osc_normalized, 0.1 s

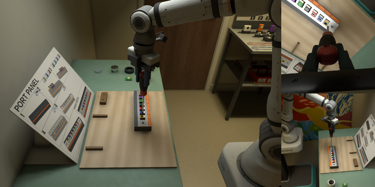R 476 -233 245, -1 0 -100, -66 76 1, 31. Base. Camera 529 409 674, -6 -80 -60, -100 5 3

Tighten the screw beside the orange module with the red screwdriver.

[0.000, -0.049, 0.001, 0.004, 0.006, 0.231, 0.52, 0.000, 0.000, 0.000]
